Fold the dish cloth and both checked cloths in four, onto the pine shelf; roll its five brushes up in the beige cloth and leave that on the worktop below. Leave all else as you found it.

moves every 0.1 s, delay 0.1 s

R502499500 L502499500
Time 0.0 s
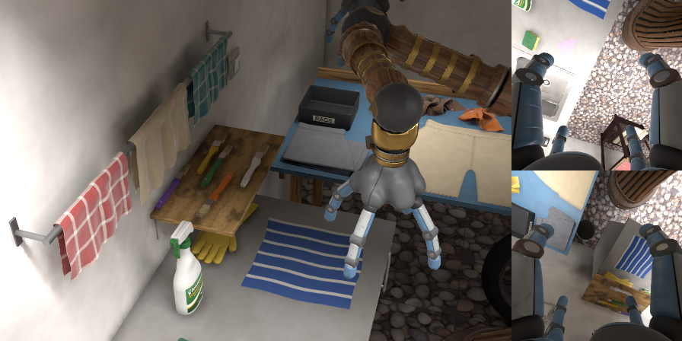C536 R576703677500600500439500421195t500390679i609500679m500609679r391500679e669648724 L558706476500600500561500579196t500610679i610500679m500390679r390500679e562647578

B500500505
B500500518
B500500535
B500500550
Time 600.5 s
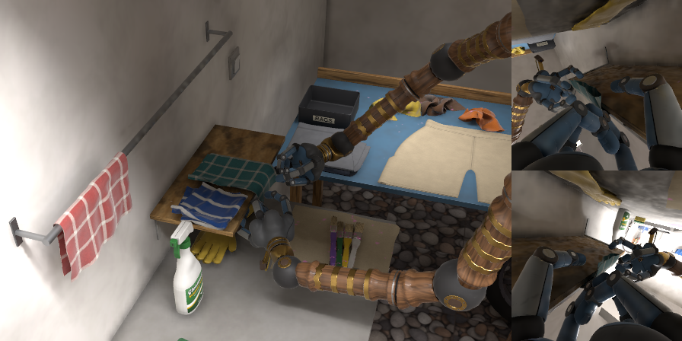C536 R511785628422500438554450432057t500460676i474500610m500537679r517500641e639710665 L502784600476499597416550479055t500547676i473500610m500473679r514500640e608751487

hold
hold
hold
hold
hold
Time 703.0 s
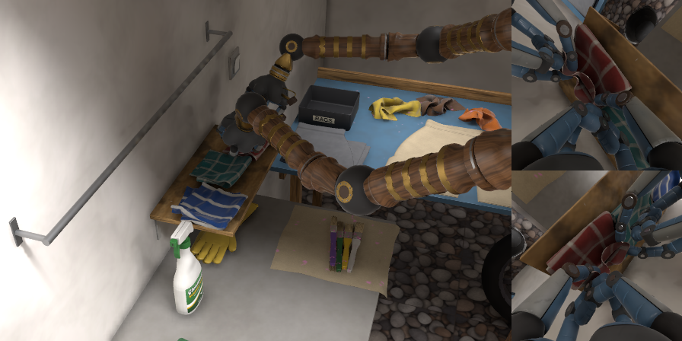C536 R494767668453580464412462530000t500496674i474500609m500515679r516500640e629698669 L486767646486580558588537470018t500508675i473500610m500470678r515500640e557712518

Lm500493500
Rt500497501m500497497 Lm500491501
Rt500496502m500506501
hold
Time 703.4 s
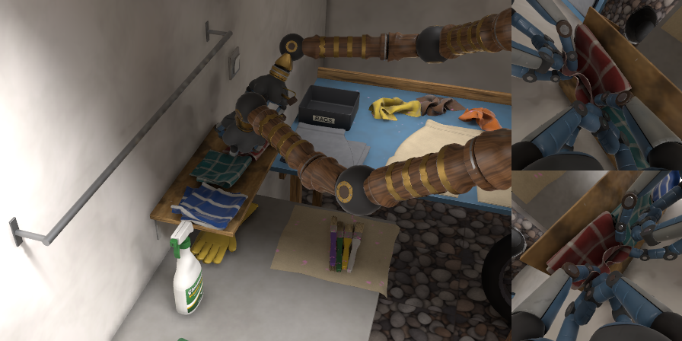C536 R494767668453580464412462530000t500495674i474500609m500515679r516500640e629698669 L486767646486580558588537470027t500508675i473500610m500461678r515500640e557712518

Rt500498501m500506501
Rm500506500 Lm500499500
Rm500506500
Rm500506500
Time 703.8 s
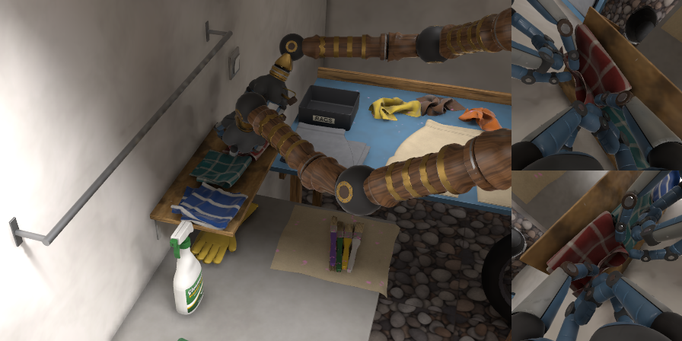C536 R494767668453580464412462530009t500492676i474500609m500521679r516500640e629698669 L486767646486580558588537470030t500508675i473500610m500458679r515500640e557712518

Rm500506500
Rm500506500
Rm500506500
Rm500506500
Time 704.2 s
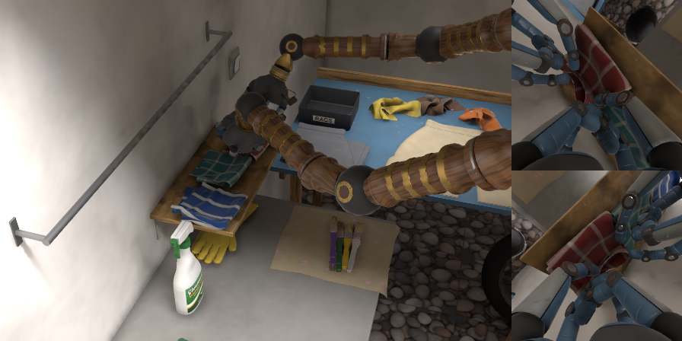C536 R494767668453580464412462530016t500492675i474500609m500528679r516500640e629698669 L486767646486580558588537470030t500508675i473500610m500458679r515500640e557712518

Rm500506499
Rm500506499
Rm500506499
Rm500508500
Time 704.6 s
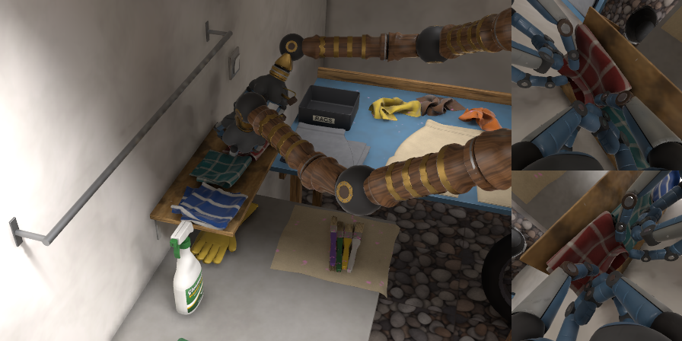C536 R494767668453580464412462530023t500492675i474500609m500535678r516500640e629698669 L486767646486580558588537470030t500508675i473500610m500458679r515500640e557712518

hold
hold
R499499499 L499498499
R498499500500500501500 L498498499500500501500
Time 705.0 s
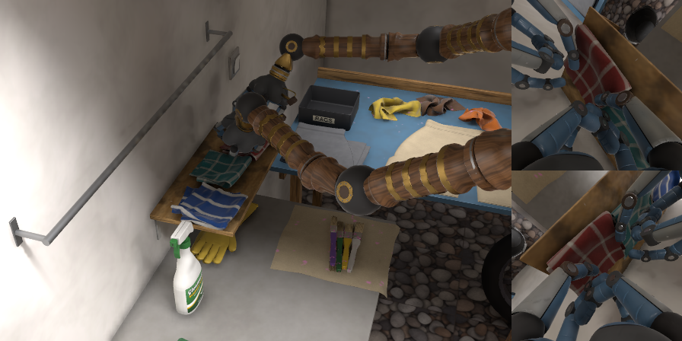C536 R494767668453580464412462530029t500492675i474500609m500541679r516500640e629698669 L486767646486580558588537470030t500508675i473500610m500458679r515500640e557712518

R497499500 L497498499
R496499501501500502500 L496498500501500502500
R495498501 L495497500501500502500
R495498502501500502500 L495498499501500502500
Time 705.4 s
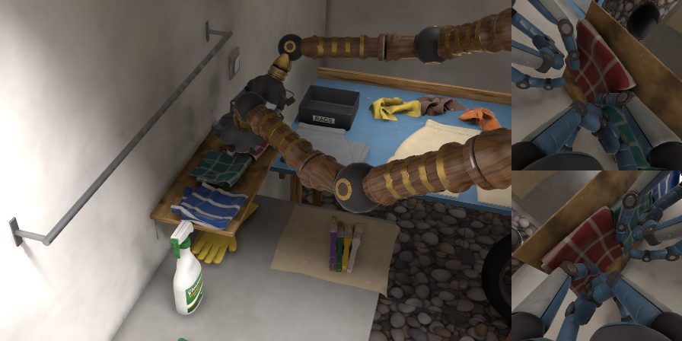C536 R492767669452580464413460529030t500492675i474500609m500542679r516500640e628698668 L484767647484579559587539470030t500508675i473500610m500458679r515500640e556711519

R495498502501500502500 L493497500501500502500
R494499502501500502500 L493498500501500502500
R492499503501500503500 L493498500501500503500
R492499503501500503500 L492499500501500503500
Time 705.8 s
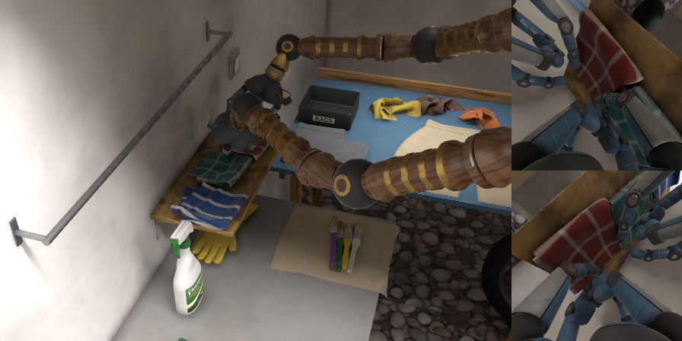C536 R489767671449579465414458529030t500492675i474500609m500542679r516500640e625698667 L480767648482578560586542471030t500508675i473500610m500458679r515500640e555709520

R493499503501500503500 L492498500501500503500
R494498503501501503500 L493498500501500503500
R496497503501501502500 L495496499
R497495502 L496493498
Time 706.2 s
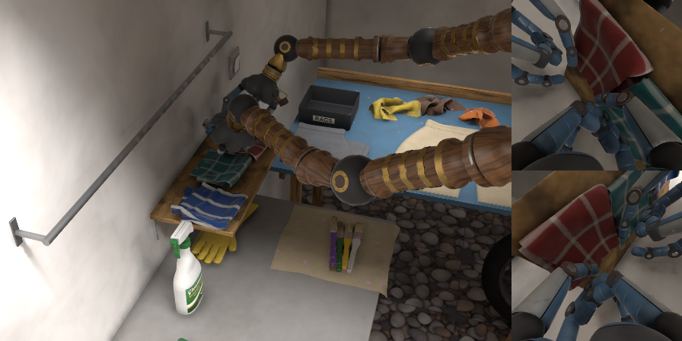C536 R485767673446577465416454529030t500492675i474500609m500542679r516500640e623699666 L476767649479577560584546471030t500508675i473500610m500458679r515500640e555707521

R497491502 L496492497500499501500
R498488503 L497490497
R500487502e493491502 L498489496
R501488500e494492502 L499488496
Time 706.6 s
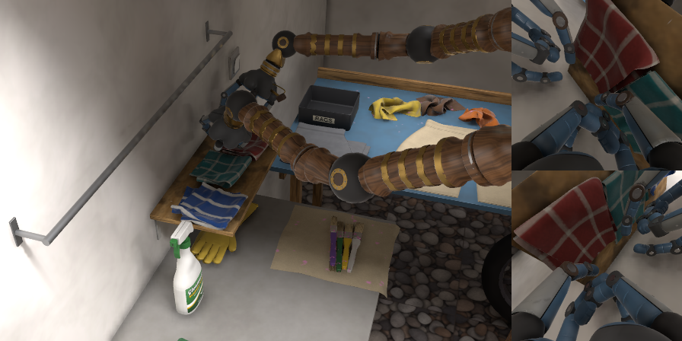C536 R483764675446577466416454529030t500492675i474500609m500542679r516500640e621697667 L474764649478576560584547472030t500508675i473500610m500458679r515500640e554706522

R502488500e495494501 L501489496
R502488500e495495500 L502490495
R503489499e496495501 L502491494
R503490498 L502490495
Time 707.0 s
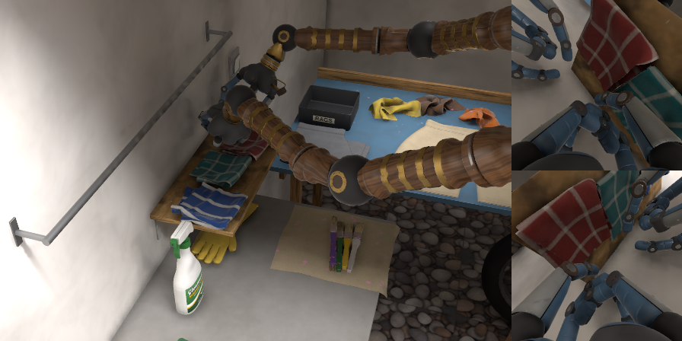C536 R484760676446577466416453529030t500492675i474500609m500542679r516500640e622694668 L474759647478577560584547472030t500508675i473500610m500458679r515500640e553706520

R504491498 L503491496
R504491498 L503492495
R505491498 L504491495
R505492497 L504491495
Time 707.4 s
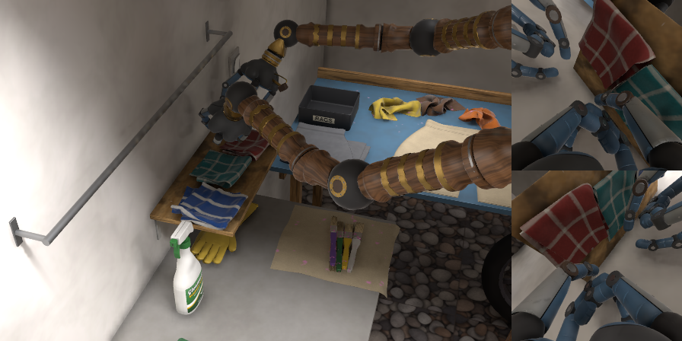C536 R485756676446577466416453529030t500492675i474500609m500542679r516500640e624693670 L474756646477576560584547472030t500508675i473500610m500458679r515500640e553708519

R505492497 L504493495e496495499
R504493497 L504494495
R504494497 L504494496
R504495497 L504496496
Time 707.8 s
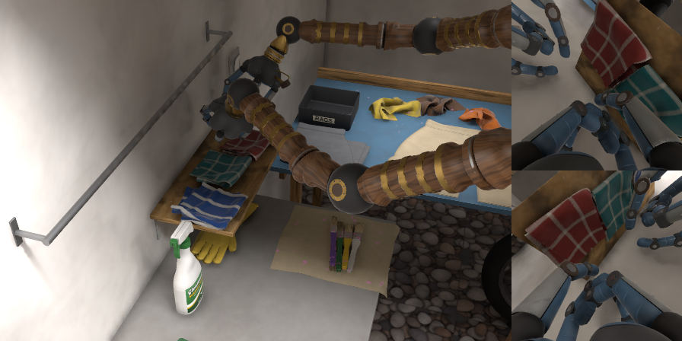C536 R486753675446577466416453529030t500492675i474500609m500542679r516500640e626693671 L476753645477576560584547472030t500508675i473500610m500458679r515500640e552709516

hold
hold
hold
R502497498 L501498497
R505495496501500501500 L503495492
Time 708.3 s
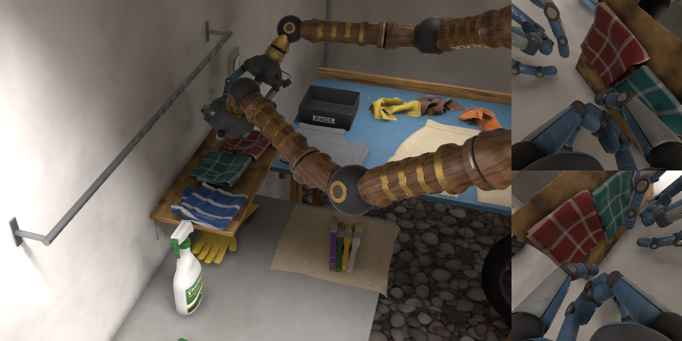C536 R487752675446577466416453529030t500492675i474500609m500542679r516500640e627693671 L476752644478577560584547472030t500508675i473500610m500458679r515500640e553710516

R509492494 L505492486499500501500
R512490493502501501500 L506490481
R514488492502501501500 L507489478499499501500
R515488490502501501500e513499505 L507489476498499501500
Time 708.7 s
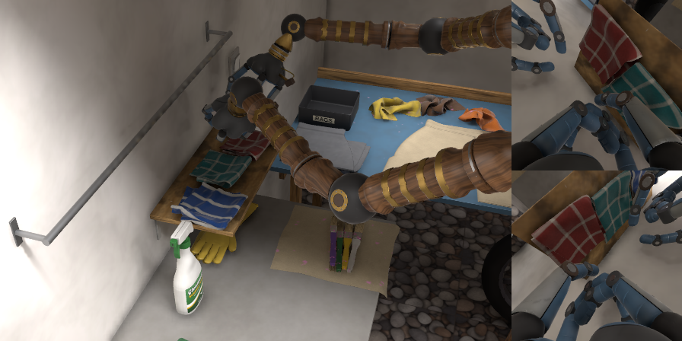C536 R490750674445577468417452528030t500492675i474500609m500542679r516500640e632694673 L478750639477577560583547471030t500508675i473500610m500458679r515500640e553713512

R516488490502501501500e514497506 L507489475498499501500
R517488490503501501500e514499505 L506489472498499501500
R517488488503501500500 L507489470498499501500
R518489486503501501500 L506490467497498502500
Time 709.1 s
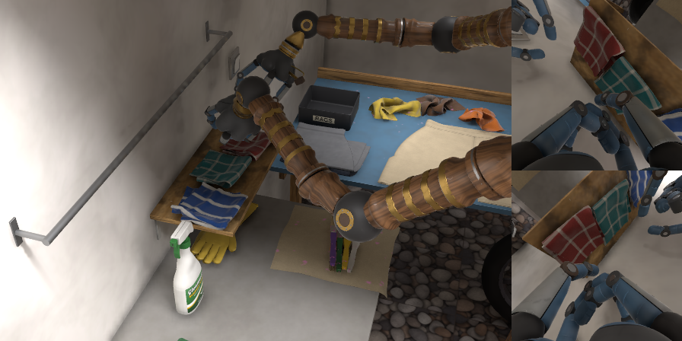C536 R496745671443577471418450528030t500492675i474500609m500542679r516500640e642694675 L480746630474578558583548472030t500508675i473500610m500458679r515500640e555720504

R518491485503501501500 L506492465497498502500
R519493485503501501500 L506494464497499501500
R519495484503501500500 L506495464497499501500
R518497483503502500500e513502501 L505497464496498501500
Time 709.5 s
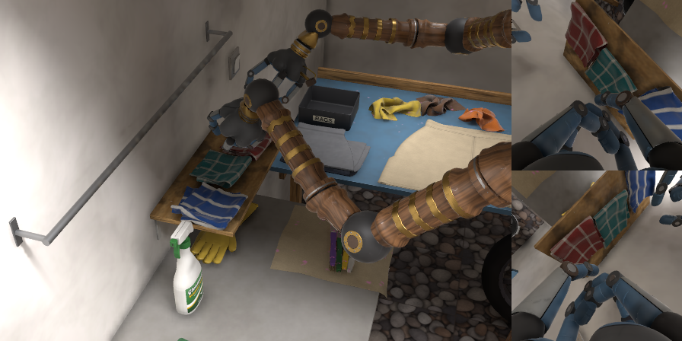C536 R503741665441577477420447527030t500492675i474500609m500542679r516500640e651696676 L482742615470579554582550473030t500508675i473500610m500458679r515500640e559726496

R516497483503502500500e512501501 L504498463496498501500
R516497482503502500500e510503499 L503498463496498501500
R515497480503502500500e508504498 L503498464496498501500
R514498480503501500500 L502499465497498500500
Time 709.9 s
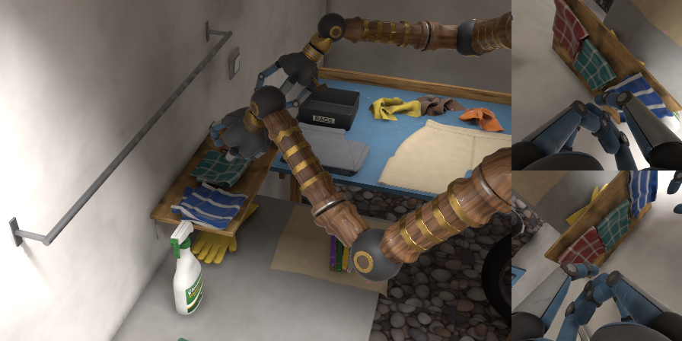C536 R512740658440578483421445527030t500492675i474500609m500542679r516500640e658697676 L484740597467581549582550472030t500508675i473500610m500458679r515500640e563732488

R513498481503501500500 L502499466497498500500
R512499482503502500500 L501499468496498501500
R511499482503502500500 L500499470
R510498483 L501500474497499500500
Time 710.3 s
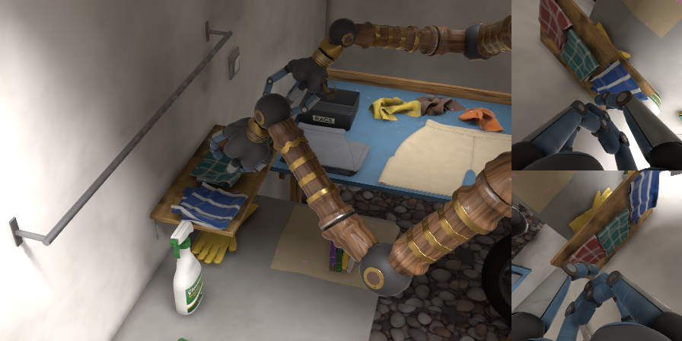C536 R517740650439579489422443527030t500492675i474500609m500542679r516500640e662700675 L484740583464582545582550473030t500508675i473500610m500458679r515500640e567736482

R509499485502501499500 L501499476497499500500
R507499487502501500500 L500499479498499500500e500501492
R506499489502501500500 L500500482498499500500e499501492
R504499493 L500499489
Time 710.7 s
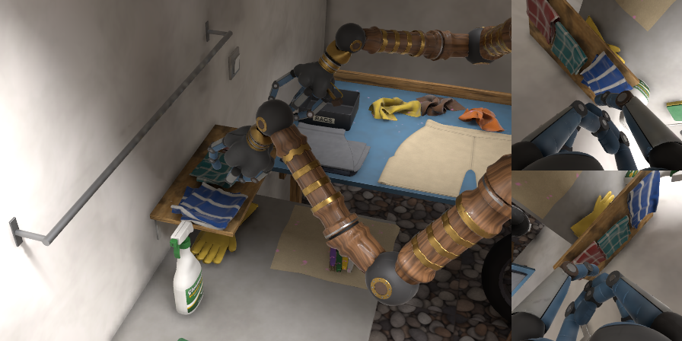C536 R521740644439579492422443526030t500492675i474500609m500542679r516500640e664702673 L484740572464583542582550472030t500508675i473500610m500458679r515500640e569738478

hold
R500499498 L501499499
hold
hold
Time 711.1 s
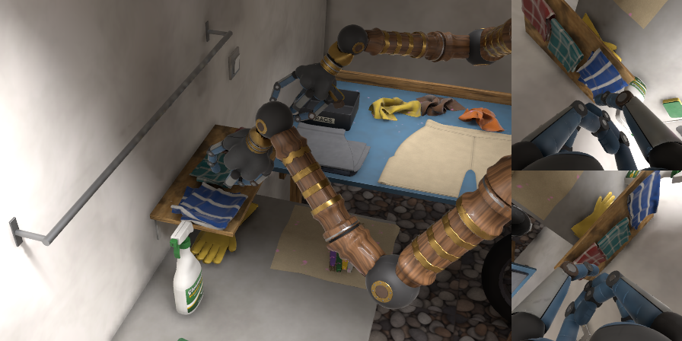C536 R522740643439579494422443526030t500492675i474500609m500542679r516500640e664703673 L484740570463584540582549472030t500508675i473500610m500458679r515500640e569738477

hold
L495500502498499501500
L488501507497498501500
L484502511496497501500
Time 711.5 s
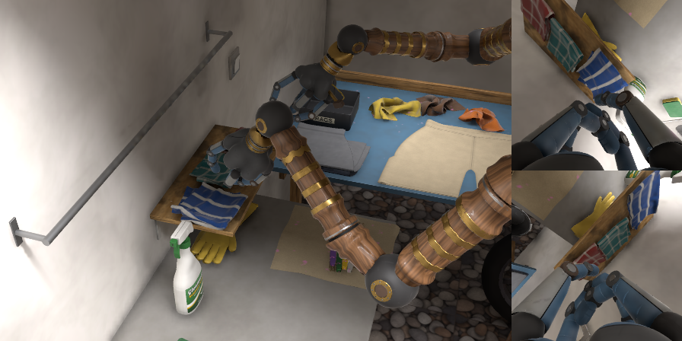C536 R522740643439579494422443526030t500492675i474500609m500542679r516500640e664703673 L484740570463584540582549472030t500508675i473500610m500458679r515500640e568738478

L482503512495497501500
L481506514494497502500
L480507514493496502500
L480509513492495502500
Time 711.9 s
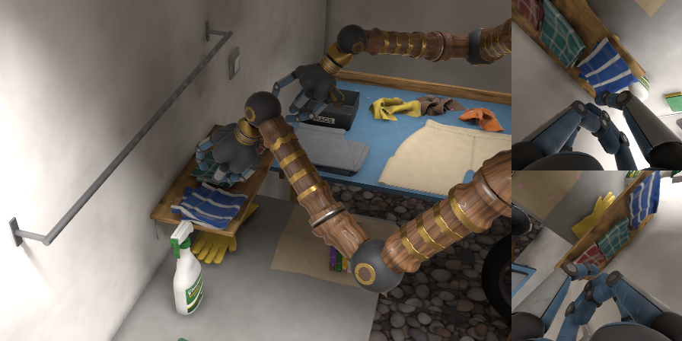C536 R521740643439579494422443526030t500492675i474500609m500542679r516500640e664703673 L474743576460586531583548471030t500508675i473500610m500458679r515500640e561732483

L479511513492495503500
L479513512492496503500
L480514511492496502500
L481515510492495502500
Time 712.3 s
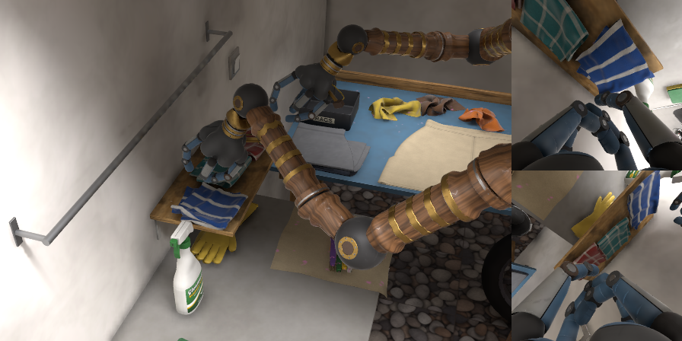C536 R521740643439579494422443526030t500492675i474500609m500542679r516500640e664703673 L466747582456588518583547471030t500508675i473500610m500458679r515500640e554723492

L482516508493495503500
L485517506493496503500
L487518504494497502500
L489517502495497502500
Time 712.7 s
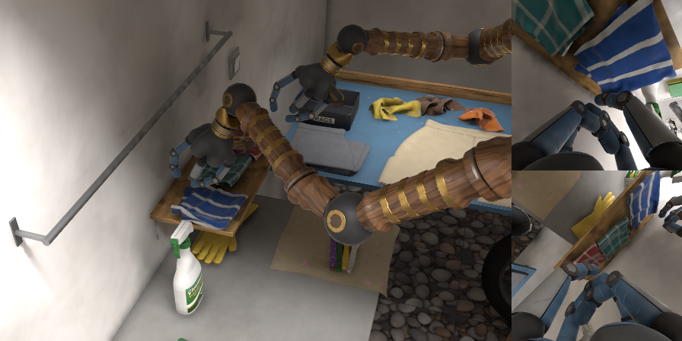C536 R521740643439579494422443526030t500492675i474500609m500542679r516500640e664703673 L456756587453588502584546471030t500508675i473500610m500458679r515500640e549715501

L492517501495497502500
L494516501496498501500
L495513500497499501500
L498507499
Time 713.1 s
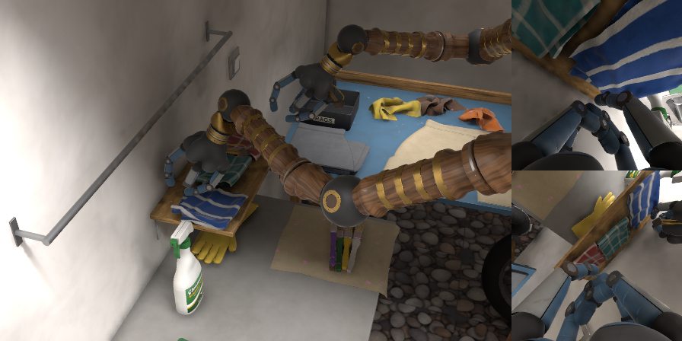C536 R522740643439579494422443526030t500492675i474500609m500542679r516500640e664703673 L451764588451587493585545471030t500508675i473500610m500458679r515500640e548710508

L501502498
hold
L501499498500500500500
hold
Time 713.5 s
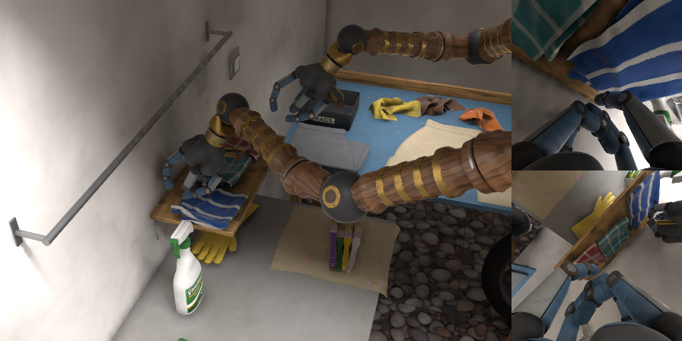C536 R521740643439579494422443526030t500492675i474500609m500542679r516500640e664703673 L450766588451587492584545471030t500508675i473500610m500458679r515500640e548709509

hold
L500501497
L499503496
L499505495
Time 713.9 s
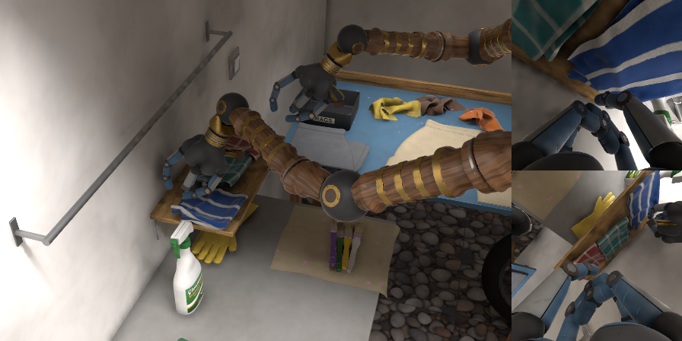C536 R521740643439579494422443526030t500492675i474500609m500542679r516500640e664703673 L450766588451587492584545471030t500508675i473500610m500458679r515500640e548709509

L499504495
L499503494
L499502493
L499502492
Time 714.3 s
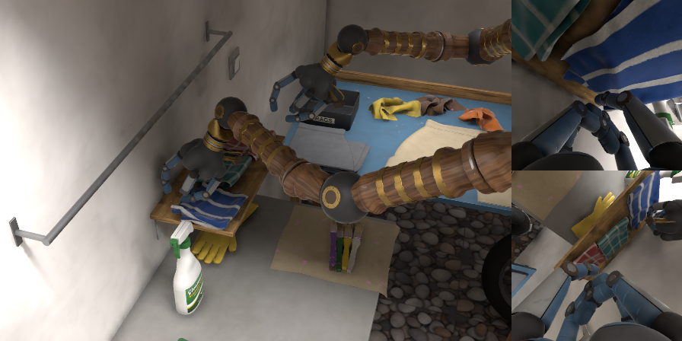C536 R521740643439579494422443526030t500492675i474500609m500542679r516500640e664703673 L449769587451587492584545471030t500508675i473500610m500458679r515500640e548709509

L499501491
L498500490
L498499488
L497499487e495498494
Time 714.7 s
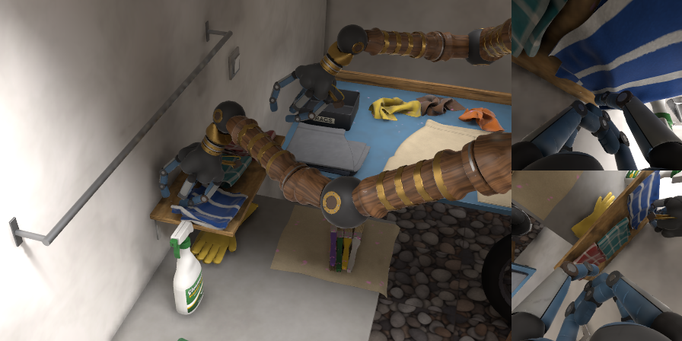C536 R521740643439579494422443526030t500492675i474500609m500542679r516500640e664703673 L448770583451587492584545471030t500508675i473500610m500458679r515500640e548711506

L497499487
L497499487
L498499487
L498499487
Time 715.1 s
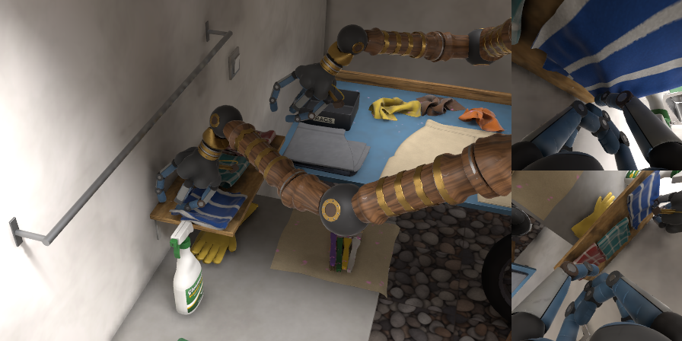C536 R521740642439579494422443526030t500492675i474500609m500542679r516500640e664703673 L446770578451587492584545471030t500508675i473500610m500458679r515500640e547712502

L498499487
L498495490
L499491492
L501488493
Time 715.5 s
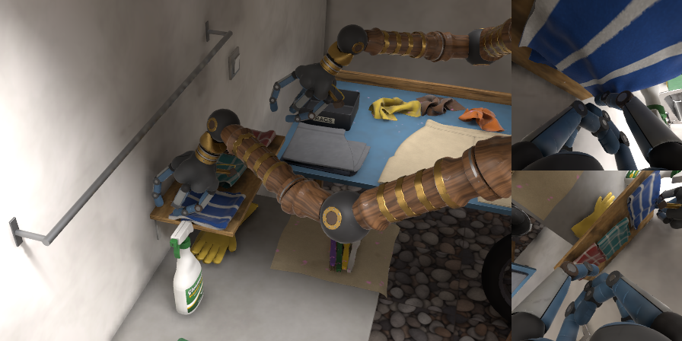C536 R522740643439579494422443526030t500492675i474500609m500542679r516500640e664703673 L445769574451587492584545471030t500508675i473500610m500458679r515500640e547714499

L502487495
L503488497
L503488498
L504489498
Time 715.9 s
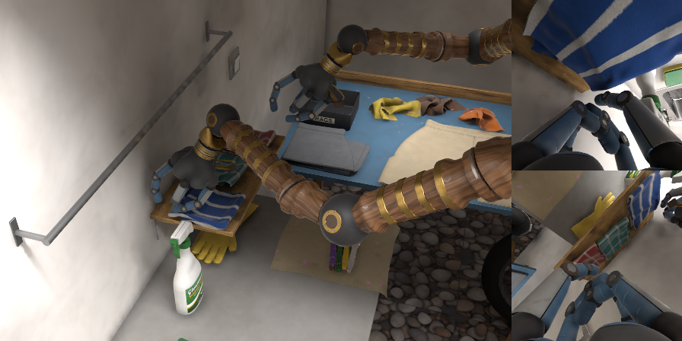C536 R521740643439579494422443526030t500492675i474500609m500542679r516500640e664703673 L445764572451587492584545471030t500508675i473500610m500458679r515500640e547714497

L505489498
L505489498
L505490498
L505491498
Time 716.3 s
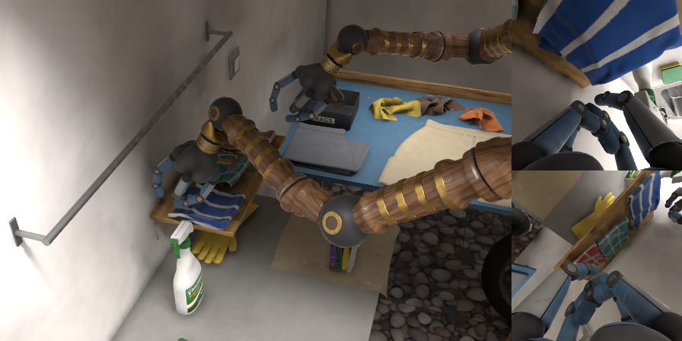C536 R521740643439579493422443526030t500492675i474500609m500542679r516500640e664703673 L447759572451587492584545471030t500508675i473500610m500458679r515500640e547715497

L505491498
L505491499
L505492500
L505493500
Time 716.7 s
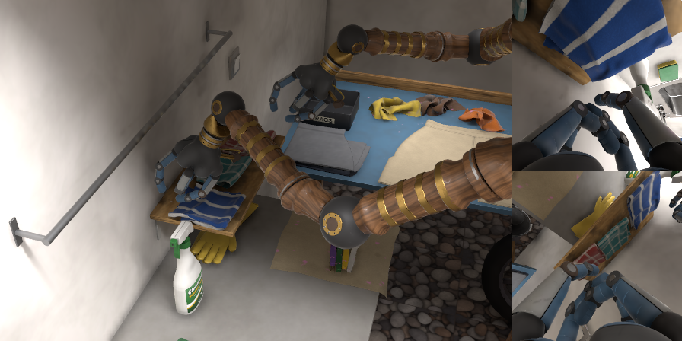C536 R521740643439579494422443526030t500492675i474500609m500542679r516500640e664703673 L448755572451587492584545471030t500508675i473500610m500458679r515500640e547715496

L505493499
L505494499
L504495499
L503496499
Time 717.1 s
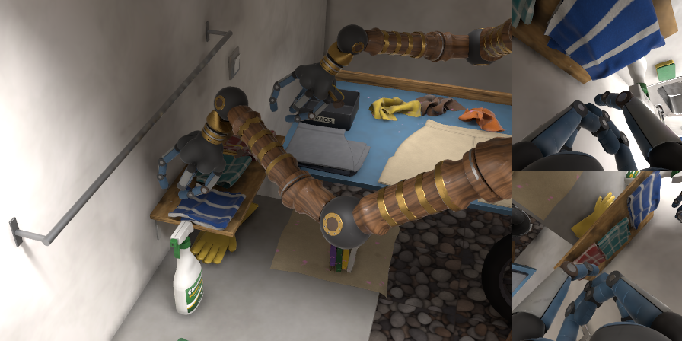C536 R521740643439579494422443526030t500492675i474500609m500542679r516500640e664703673 L450753572451587492584545471030t500508675i473500610m500458679r515500640e547715496

hold
hold
hold
L509495497502500499500
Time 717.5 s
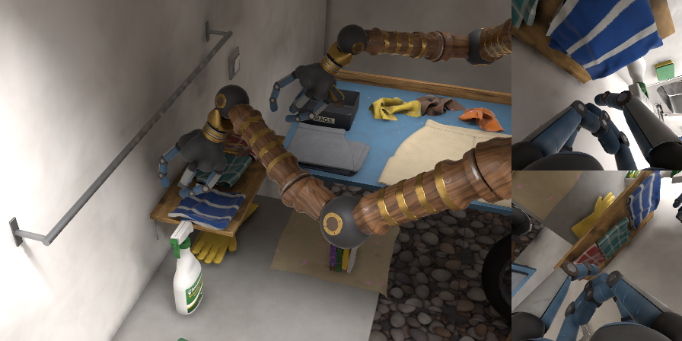C536 R521740643439579494422443526030t500492675i474500609m500542679r516500640e664703673 L451752573451587492584545471030t500508675i473500610m500458679r515500640e547715496

L518491496504501499500
L524490495505503498500
L527489495505503497500e507511489
L529489494506503497500e508512488
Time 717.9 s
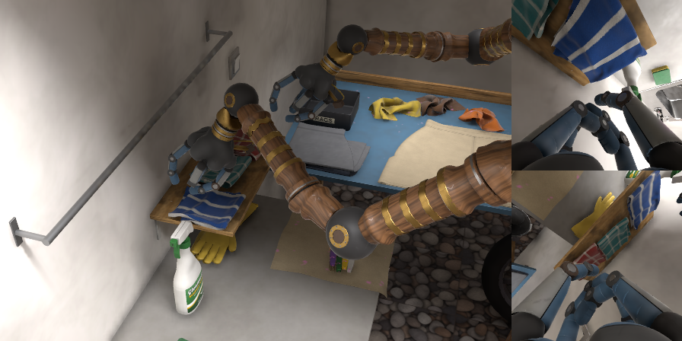C536 R522740643439579493422443526030t500492675i474500609m500542679r516500640e664703673 L459749572453588498585545471030t500508675i473500610m500458679r515500640e550720493

L532491493506503497500
L535492493507504496500
L537493492508504496500
L538495489508504495500
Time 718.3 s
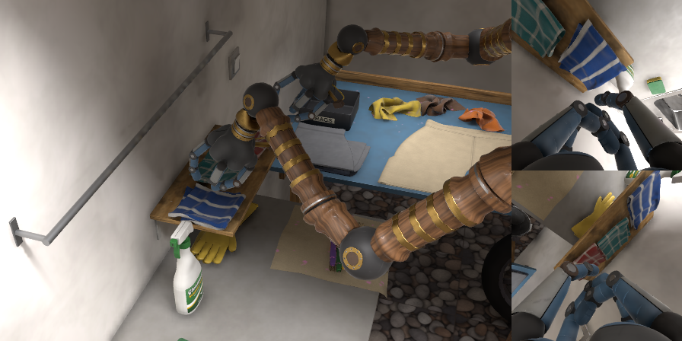C536 R521740643439579493422443526030t500492675i474500609m500542679r516500640e664703673 L472745570456590509585544471030t500508675i473500610m500458679r515500640e556727487

L539497487508504495500
L539499486507504494500
L538502486505503493500
L536506486504502492500
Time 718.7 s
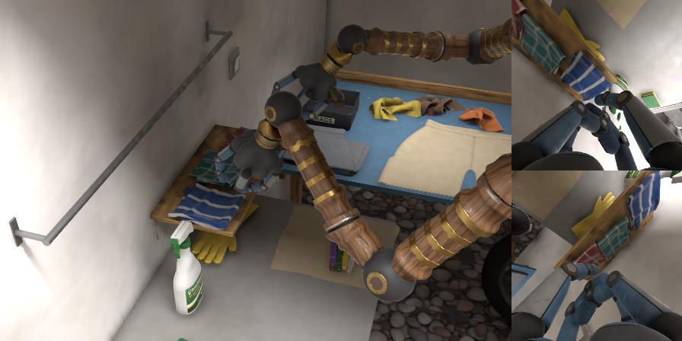C536 R522740642439579493422443526030t500492675i474500609m500542679r516500640e664703673 L491744565465591523586541470030t500508675i473500610m500458679r515500640e568737481

L535509487503502492500
L534511487503502492500
L531513487503502493500
L528514488502501493500
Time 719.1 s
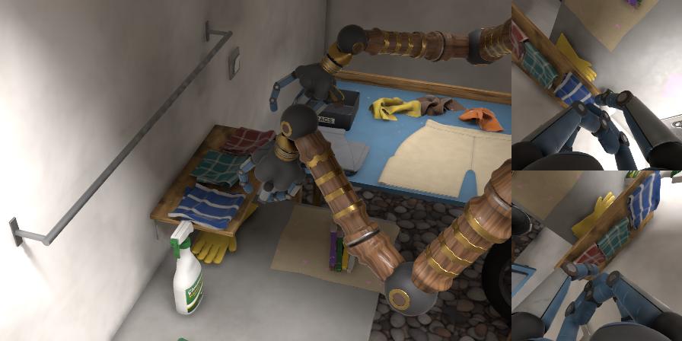C536 R521740643439579493422443526030t500492675i474500609m500542679r516500640e664703673 L506748560476592529589533470030t500508675i473500610m500458679r515500640e579743477

L525513489502501494500
L521512491502501495500
L517510493501501496500
L510505495
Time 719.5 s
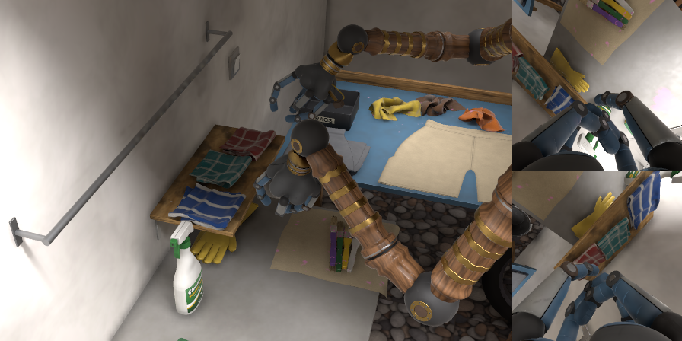C536 R522740642439579493422443526030t500492675i474500609m500542679r516500640e664703673 L516753556483593532591528470030t500508675i473500610m500458679r515500640e590748474

L503502497500500499500
hold
hold
L501499498t500511502m500505500
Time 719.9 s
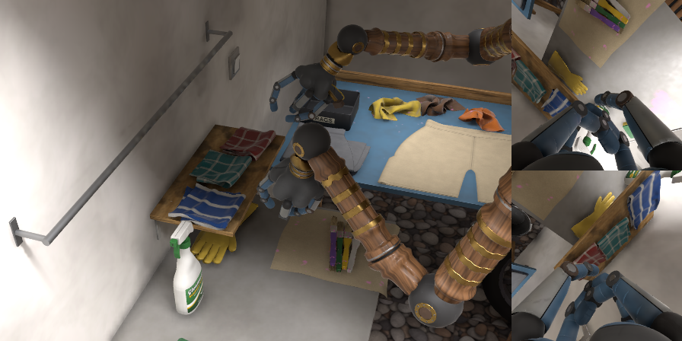C536 R521740643439579494422443526030t500492675i474500609m500542679r516500640e663703673 L518755556485593533592526469030t500508675i473500610m500458679r515500640e592749474

hold
Lt500511502
Lt500511502
Lt500511501
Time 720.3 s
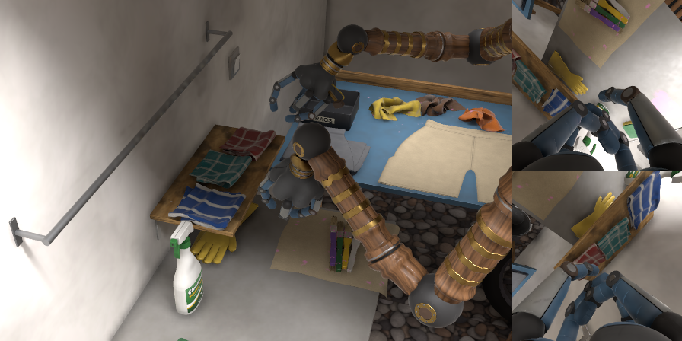C536 R522740643439579494422443526030t500492675i474500609m500542679r516500640e664703673 L518755555485593533592526469037t500519677i473500610m500462679r515500640e592749474

Lt500511501
Lt500506499
Lt500501498
Lt500497497
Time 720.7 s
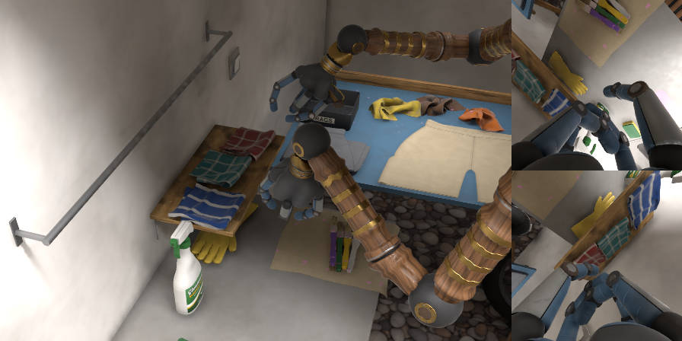C536 R521740643439579494422443526030t500492675i474500609m500542679r516500640e663703673 L518755555485593533592526469048t500530678i473500610m500463679r515500640e592749474

hold
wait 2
Rt500489502m500495500
hold
Rt500489502
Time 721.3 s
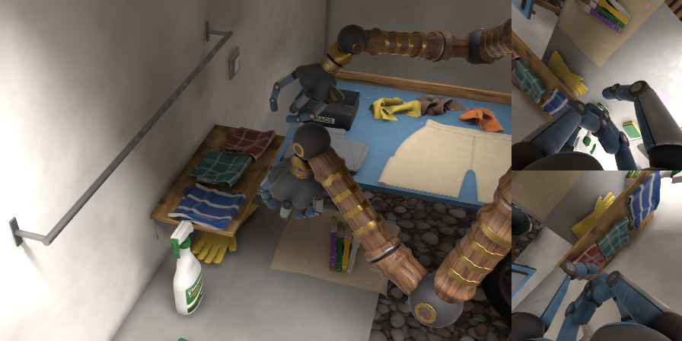C536 R521740643439579494422443526033t500487676i474500609m500540679r516500640e663703673 L518755555485593533592526469045t500528675i473500610m500463679r515500640e592749474

Rt500489502
Rt500489501
Rt500489501
hold
